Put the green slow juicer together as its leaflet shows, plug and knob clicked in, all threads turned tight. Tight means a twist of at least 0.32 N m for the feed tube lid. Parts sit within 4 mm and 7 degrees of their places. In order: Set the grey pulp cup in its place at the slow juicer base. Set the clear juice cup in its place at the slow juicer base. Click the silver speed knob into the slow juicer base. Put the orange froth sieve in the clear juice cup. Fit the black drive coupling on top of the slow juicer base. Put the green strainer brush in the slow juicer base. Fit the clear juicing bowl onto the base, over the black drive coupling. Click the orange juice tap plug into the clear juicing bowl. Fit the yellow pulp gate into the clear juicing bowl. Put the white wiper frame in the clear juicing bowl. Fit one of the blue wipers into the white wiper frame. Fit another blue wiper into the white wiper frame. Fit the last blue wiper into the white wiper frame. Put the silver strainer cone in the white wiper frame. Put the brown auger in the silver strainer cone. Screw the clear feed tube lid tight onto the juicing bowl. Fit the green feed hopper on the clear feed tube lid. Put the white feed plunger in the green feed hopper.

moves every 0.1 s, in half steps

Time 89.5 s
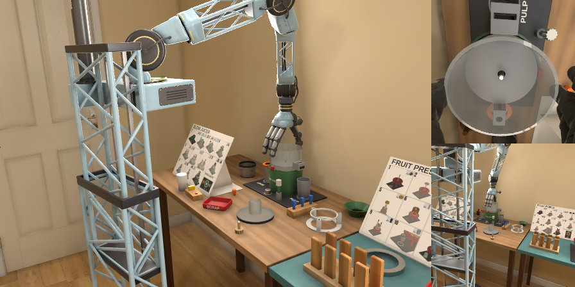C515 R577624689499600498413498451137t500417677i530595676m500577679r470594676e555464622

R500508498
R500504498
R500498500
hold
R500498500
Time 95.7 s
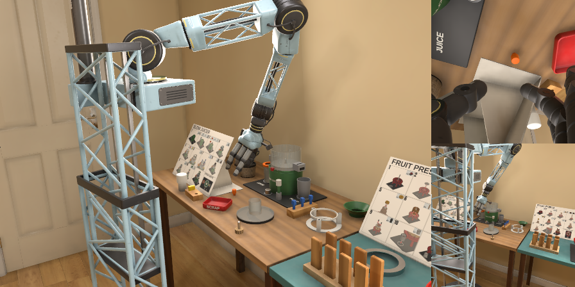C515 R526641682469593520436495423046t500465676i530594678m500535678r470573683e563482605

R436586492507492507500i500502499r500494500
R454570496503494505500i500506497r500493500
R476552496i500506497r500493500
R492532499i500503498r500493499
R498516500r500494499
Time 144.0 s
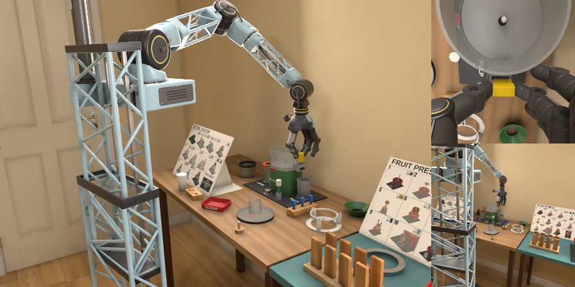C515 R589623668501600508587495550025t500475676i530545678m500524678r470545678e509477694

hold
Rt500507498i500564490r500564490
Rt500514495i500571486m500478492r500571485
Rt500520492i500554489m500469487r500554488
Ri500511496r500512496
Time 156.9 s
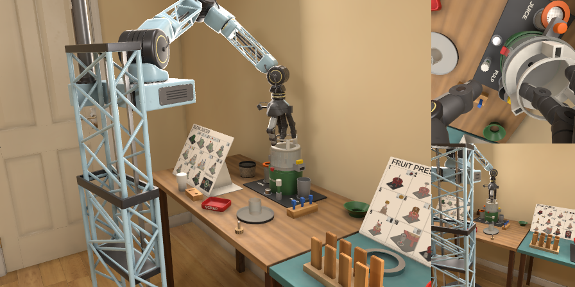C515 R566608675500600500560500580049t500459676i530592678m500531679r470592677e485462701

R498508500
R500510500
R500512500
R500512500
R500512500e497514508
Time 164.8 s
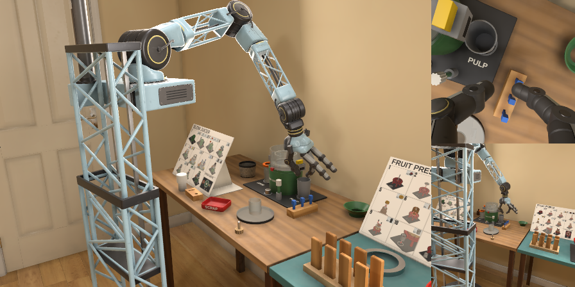C515 R587638639522597514569495428024t500475676i530625657m500523678r470625657e524481683

R528556448504554491500
R518548467501532494500
R509540485
R502522498498502498500
hold
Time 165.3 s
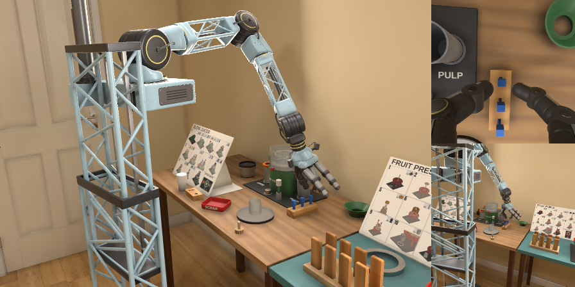C515 R591649631528595509548494412026t500474676i530625657m500523678r470625657e529491680

hold
hold
hold
R500512498
R500526498502498500500
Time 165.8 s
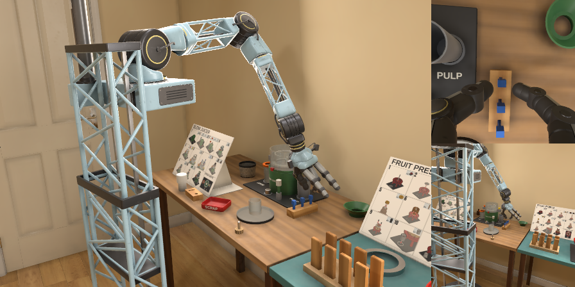C515 R591650631529595508548493413026t500474676i530625657m500523678r470625657e529491681

R500536498
R502536498
R500530500
R498524500
R500514500
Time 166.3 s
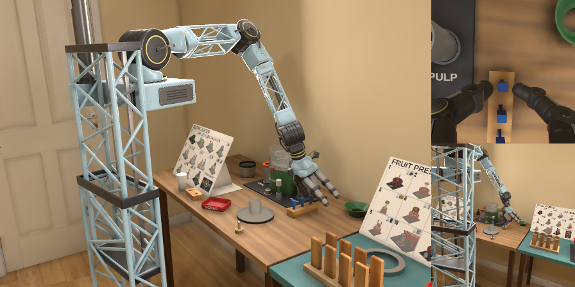C515 R591658631529595509549494413026t500474676i530625657m500523678r470625657e530499680

hold
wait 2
Rt500504500m500496500
Rt500505500m500495500
Rt500505500m500495500
Rt500505500m500495500
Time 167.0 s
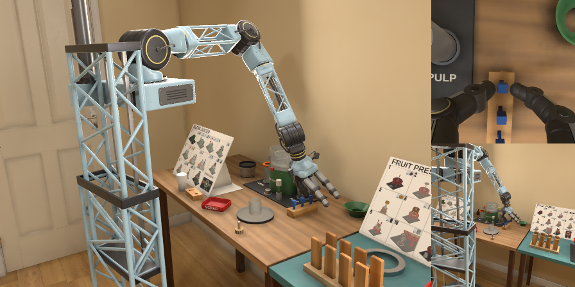C515 R591658631529595509549494413018t500478676i530625657m500519678r470625657e530500680

Rt500505500m500495500
Rt500505500m500495500
Rt500505500m500494500
Rt500504498i500499501m500493497r500499501
Rt500510495i500493506m500482492r500494506
Rt500517492m500473486r500493506
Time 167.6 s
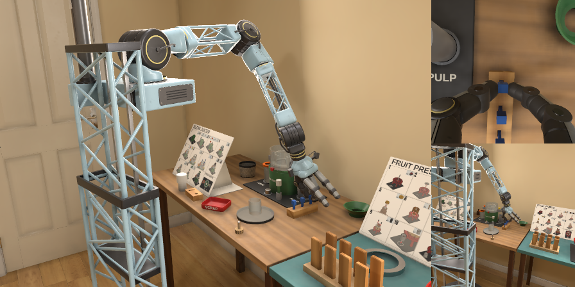C515 R591658631529595509549494413009t500482676i530624658m500515678r470624658e530500680

Rt500518491i500493506m500472485r500493506
Rt500519492i500492506m500472486r500492506
Ri500492506r500492506
Rt500518492i500492506r500492506
Ri500492505r500492505
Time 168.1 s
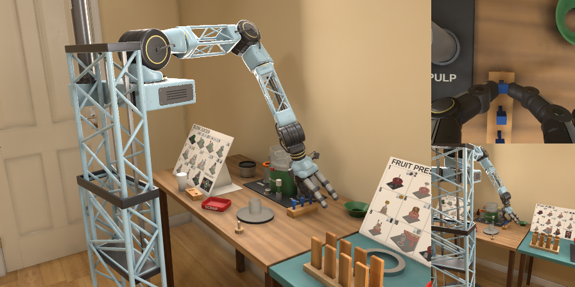C515 R591658631529595509549494413008t500483675i530612667m500514678r470612667e530500680

Ri500492505r500492505
Ri500493504r500493504
Ri500493504r500493504
R500490500
R500474500i500495503m500472486r500495502
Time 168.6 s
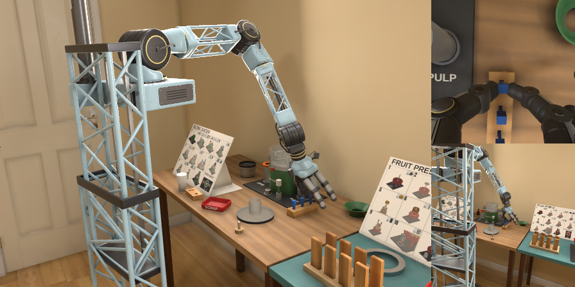C515 R591658631529595509549494413008t500483675i530601674m500514678r470601674e530499680

R500456500
R500446502i500497501r500497501
R497436516i500499500r500496502
R498424542
R496410568i500498501e456402518
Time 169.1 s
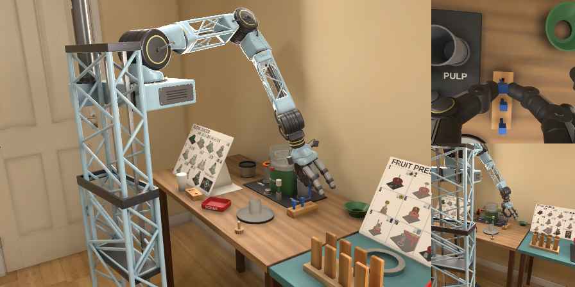C515 R591644634529595509549494413008t500483675i530598675m500514678r470596676e527485681

R495400584
R494394590500500500500
R496394591500498498500
R495396593
R495398595
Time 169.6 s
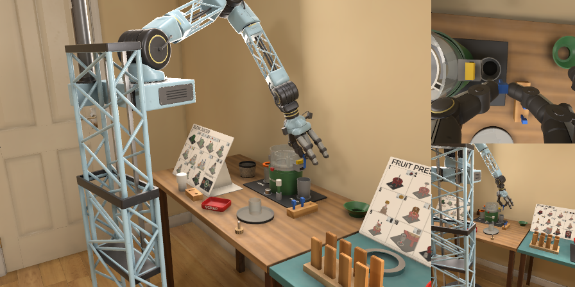C515 R590618656530595510549493413008t500483675i530596676m500514678r470595677e513457683

R495404603502500498500e449402478
R494420611e447424488
R492450623502498498500e450458507
R492480631e455494526
R493512615500498498500
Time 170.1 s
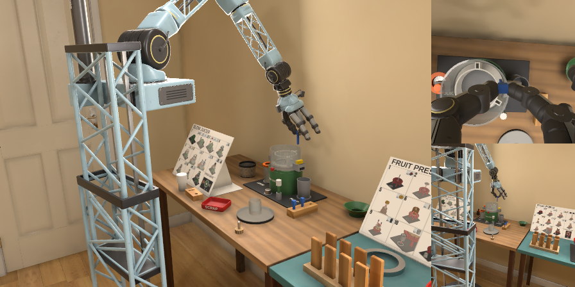C515 R588601684531594511550494413008t500483675i530596676m500514678r470595677e501441682

R495538580
R496550544
R499548516
R502532502
hold
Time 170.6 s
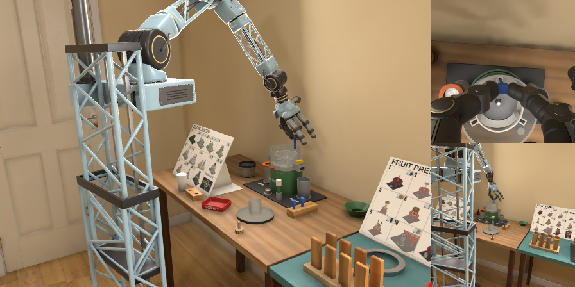C515 R587611696532594511550493414008t500483675i530596676m500514678r470595677e500450688

hold
hold
hold
R500502498
R502504498
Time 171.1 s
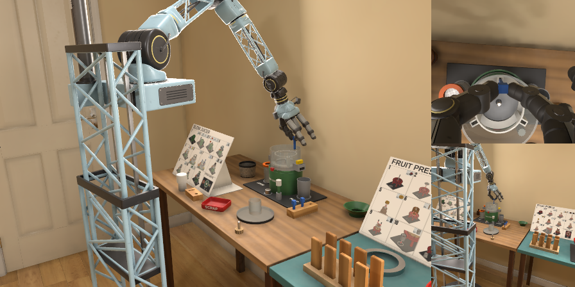C515 R587612696532594511550493414008t500483675i530596676m500514678r470595677e501450688

R502508498
R502510500
R500512500
R500512500
R500512498
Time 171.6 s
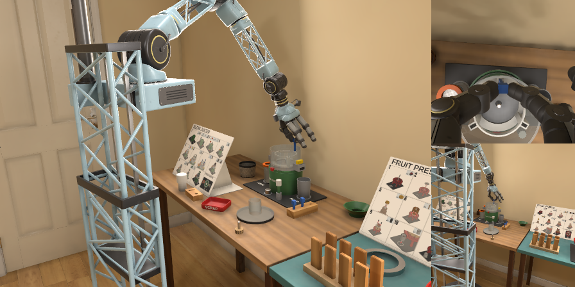C515 R587614696532594511550493414008t500483675i530596676m500514678r470595677e502452688

R500512498
R500512500
R500512502
R500510500e496512509
R500510500e496512509
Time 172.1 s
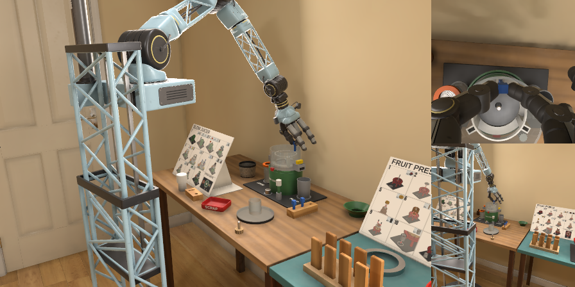C515 R588617696532594511550493414008t500483675i530596676m500514678r470595677e503455689

R500512500
R500512500
R500512498
R500500500
hold
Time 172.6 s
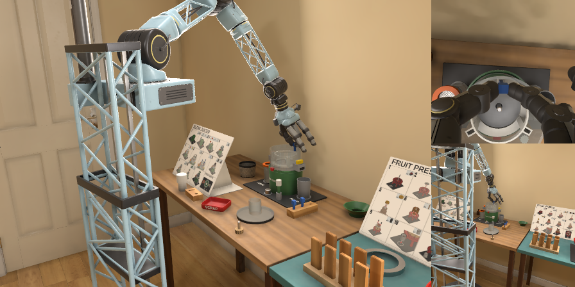C515 R587619696532594512550494414007t500483675i530596676m500514678r470595677e503457690

hold
hold
R500500498
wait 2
R500498500
hold
R498498500496502497500
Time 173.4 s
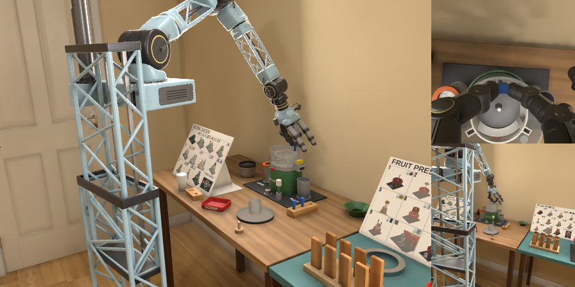C515 R588618696532594511550493414007t500483675i530596676m500514678r470595677e503457690

R496498499494504497500
R496502501
R498508500
R498512498498500500500
R500512500
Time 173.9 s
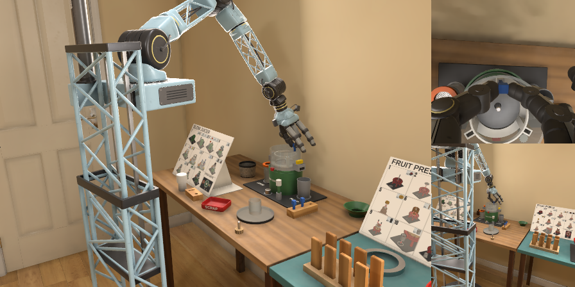C515 R587620696534594508548490413007t500483675i530596676m500514678r470595677e502457691

R500512502
R500512500
R500512500
R500512500
R498512500
